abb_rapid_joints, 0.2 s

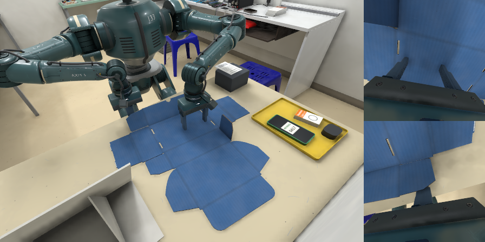R joints 100 49 -108 130 89 -78 81, 330 -161 25, -1 1 -100, -2 -100 -1, 0. L joints 93 18 -101 86 93 -80 66, 483 44 15, 0 0 -100, -1 -100 0, 80. Torso joints 248. Base. Camera 942 -224 518, -67 31 -68, 47 88 -7
T_ROB_R: MoveAbsJ [99.9,48.6,-107.6,130.1,89.4,-77.7,81.4], vmax, fine, tool0;
T_ROB_R: g_MoveTo 0.0;
T_ROB_L: MoveAbsJ [92.6,18.3,-101.1,85.8,93.3,-79.9,66.2], vmax, fine, tool0;
T_ROB_L: g_MoveTo 79.9;
Set_torso [248.3];
Set_base [0.0,0.0,0.0];

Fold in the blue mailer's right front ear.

T_ROB_R: MoveAbsJ [99.9,48.5,-107.5,129.4,89.8,-77.7,80.9], vmax, fine, tool0;
T_ROB_L: MoveAbsJ [91.4,18.0,-101.9,85.1,92.7,-78.9,65.6], vmax, fine, tool0;
T_ROB_L: g_MoveTo 80.2;
Set_torso [247.4];
